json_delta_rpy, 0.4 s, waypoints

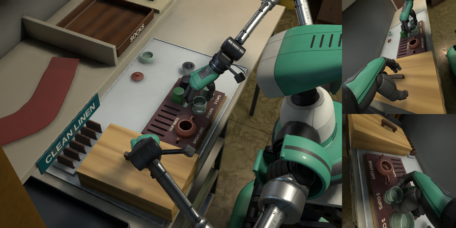R 438 -47 885, 3 -3 -100, 76 65 0, 44, tips 15 16 124, 24 75 126, 7 75 125, -10 42 56, -22 42 51. L 467 293 956, 0 0 -100, -43 90 0, 62, tips 15 -8 124, 24 -85 126, 6 -85 125, -10 -40 66, -21 -40 59. Base. Camera 202 840 1866, 24 -61 -76, -93 -36 0

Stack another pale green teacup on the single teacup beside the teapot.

{"right": {"position": {"x": 0.8, "y": 0.0, "z": -10.0}, "rotation": {"roll": 0.0, "pitch": 0.0, "yaw": -0.1}, "grip": 0.30, "thumb": {"thumb_x": 0.4, "thumb_y": 14.2, "thumb_z": -1.8}, "index": {"index_x": -0.9, "index_y": -6.7, "index_z": -1.2}, "middle": {"middle_x": -0.1, "middle_y": -7.1, "middle_z": -1.3}, "ring": {"ring_x": -0.1, "ring_y": 0.2, "ring_z": -0.3}, "little": {"little_x": 0.7, "little_y": -0.9, "little_z": 0.6}}, "left": {"position": {"x": 0.1, "y": -0.3, "z": 0.8}, "thumb": {"thumb_x": 0.1, "thumb_y": -0.1, "thumb_z": 0.0}, "index": {"index_x": 0.0, "index_y": -0.2, "index_z": 0.0}, "middle": {"middle_x": -0.1, "middle_y": 0.0, "middle_z": 0.0}, "ring": {"ring_x": 0.0, "ring_y": 0.1, "ring_z": -0.1}, "little": {"little_x": -0.7, "little_y": 0.0, "little_z": 0.2}}, "base": {"forward": -0.3, "left": -0.2, "turn_left": 0.0}}
